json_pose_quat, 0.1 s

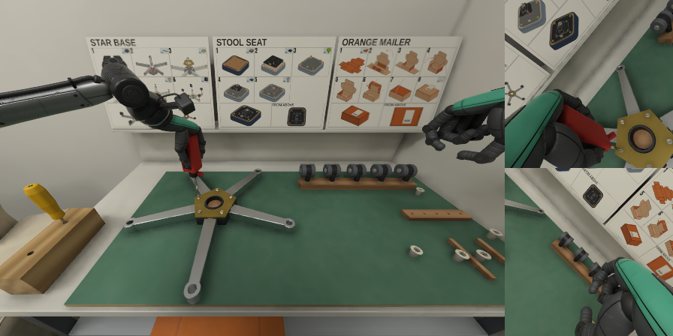R 463 -359 285, 0 0 -100, 98 21 0, 11, tips 17 29 107, 18 65 107, 6 44 74, -10 40 66, -22 39 60. L 599 165 202, 0 0 -100, -94 34 0, 35, tips 15 -22 124, 20 -73 125, 3 -73 125, -12 -72 122, -28 -69 109. Base. Head 0 20. Camera 191 0 433, 84 0 -54, 0 -100 0
{"right": {"position": [0.463, -0.359, 0.285], "rotation": [0.002, -0.629, -0.777, 0.000], "gripper": 0.011, "thumb": [0.017, 0.029, 0.107], "index": [0.018, 0.065, 0.107], "middle": [0.006, 0.044, 0.074], "ring": [-0.010, 0.040, 0.066], "little": [-0.022, 0.039, 0.060]}, "left": {"position": [0.599, 0.165, 0.202], "rotation": [0.002, -0.575, 0.818, -0.001], "gripper": 0.035, "thumb": [0.015, -0.022, 0.124], "index": [0.020, -0.073, 0.125], "middle": [0.003, -0.073, 0.125], "ring": [-0.012, -0.072, 0.122], "little": [-0.028, -0.069, 0.109]}, "base": [0.000, 0.000, 0.000], "head": [0.001, 0.352]}

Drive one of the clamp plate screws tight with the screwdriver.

{"right": {"position": [0.464, -0.358, 0.284], "thumb": [0.017, 0.028, 0.107], "little": [-0.021, 0.040, 0.059]}, "left": {"position": [0.599, 0.166, 0.194], "rotation": [-0.002, -0.575, 0.818, 0.003], "gripper": 0.020, "thumb": [0.017, -0.064, 0.107], "index": [0.020, -0.046, 0.117], "middle": [0.004, -0.059, 0.120], "ring": [-0.012, -0.066, 0.121]}}
